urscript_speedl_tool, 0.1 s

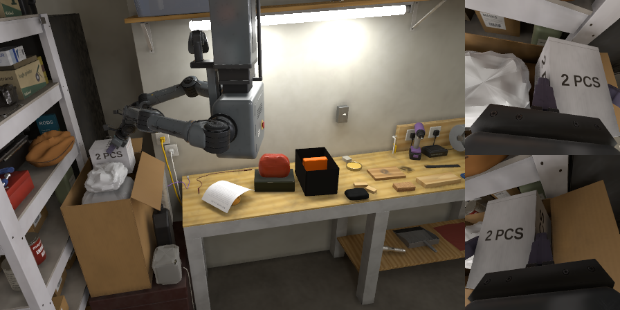R -726 714 1782, -63 72 -29, -26 15 95, 0. L -710 715 1620, -69 71 13, 2 -15 99, 0. Base. Camera 1124, -3 43 90, 100 6 0

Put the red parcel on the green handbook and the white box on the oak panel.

speedl(in_tool([0.091, -0.034, -0.150, 0.00, 0.00, 0.00]), a=5) # right
rq_move(255) # right
speedl(in_tool([0.099, 0.043, -0.148, 0.00, 0.00, 0.00]), a=5) # left
rq_move(254) # left
set_base([0.000, 0.000, 0.00])
